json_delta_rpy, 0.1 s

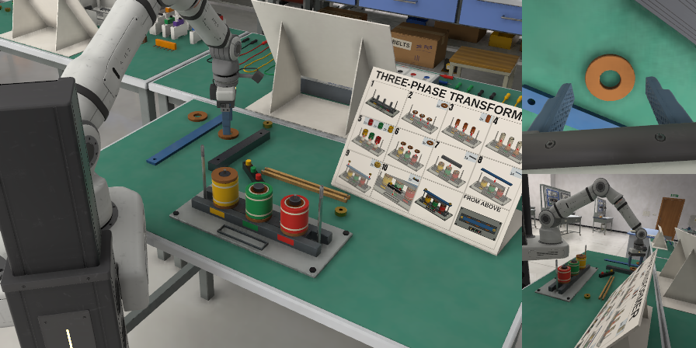R 562 -369 837, 0 0 -100, -98 20 0, 77. Base. Camera -971 -178 1620, 84 -16 -52, -18 -98 0

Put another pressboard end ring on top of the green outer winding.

{"arm": {"position": {"x": -0.5, "y": -0.2, "z": -5.9}}}
